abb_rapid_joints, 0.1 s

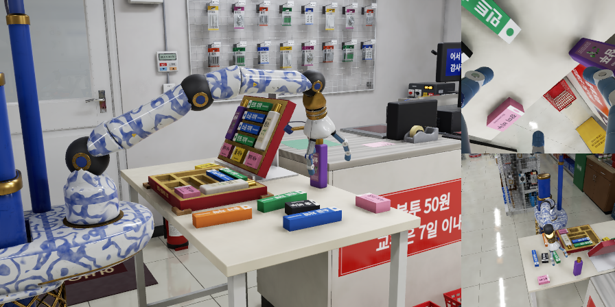R joints 27 56 26 41 -7 70 -33, 728 -148 134, 31 17 -94, 89 30 35, 123, tips 0 -69 146, 60 35 147, -60 35 147. Torso joints 439. Base. Camera -122 -1211 436, 44 88 -20, 89 -45 -3
MoveAbsJ [26.8,56.1,25.6,41.2,-7.5,70.1,-32.6], vmax, fine, tool0;
g_MoveTo 122.8;
Set_thumb [0.0,-69.2,146.4];
Set_index [60.2,35.0,146.9];
Set_middle [-60.0,34.9,146.9];
Set_torso [438.8];
Set_base [0.0,0.0,0.0];

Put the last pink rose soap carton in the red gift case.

MoveAbsJ [29.7,56.0,24.5,44.1,-2.9,60.8,-19.9], vmax, fine, tool0;
g_MoveTo 123.5;
Set_index [60.2,34.9,146.9];
Set_middle [-60.2,35.1,146.8];
